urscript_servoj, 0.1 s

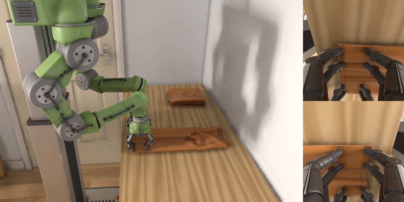R joints -31 -53 62 88 143 119 -9, 281 -61 801, -1 5 -100, -100 -1 1, 44, tips 18 -30 147, 18 30 146, -18 30 146, -18 -30 147. L joints -31 -47 51 97 46 -124 -105, 281 66 806, 0 -5 -100, 100 1 0, 44, tips 18 30 146, 18 -30 147, -18 -30 147, -18 30 147. Torso joints 725. Base. Camera 263 -1036 1554, 7 88 -46, 100 -8 0
servoj([-0.5479, -0.9181, 1.0825, 1.5366, 2.4897, 2.0690, -0.1606]) # right
rq_move(166) # right
set_thumb([0.018, -0.030, 0.147]) # right
set_index([0.018, 0.030, 0.146]) # right
set_middle([-0.018, 0.030, 0.146]) # right
set_ring([-0.018, -0.030, 0.147]) # right
servoj([-0.5342, -0.8168, 0.8935, 1.6972, 0.8025, -2.1712, -1.8333]) # left
rq_move(165) # left
set_thumb([0.018, 0.030, 0.146]) # left
set_index([0.018, -0.030, 0.147]) # left
set_middle([-0.018, -0.030, 0.147]) # left
set_ring([-0.018, 0.030, 0.147]) # left
set_torso([0.725])
set_base([0.000, 0.000, 0.0000])

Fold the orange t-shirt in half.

servoj([-0.5486, -0.9096, 1.0619, 1.5330, 2.5036, 2.0444, -0.1466]) # right
rq_move(165) # right
servoj([-0.5357, -0.8129, 0.8819, 1.6949, 0.7927, -2.1550, -1.8418]) # left
set_base([0.000, 0.000, 0.0004])
